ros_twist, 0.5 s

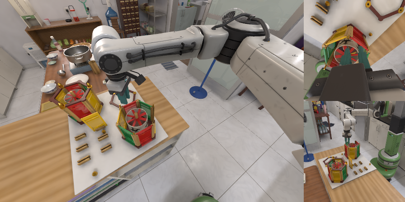R 815 120 1063, 0 0 -100, 77 -64 0, 22. Base. Camera 508 158 1404, 54 -31 -78, -49 -87 0

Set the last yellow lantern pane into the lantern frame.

twist: {linear: {x: 0.075, y: 0.235, z: -0.019}, angular: {x: -0.01, y: -0.01, z: 1.08}}
gripper: {position: 0.022}
cmd_vel: {linear: {x: 0.000, y: 0.000}, angular: {z: 0.000}}
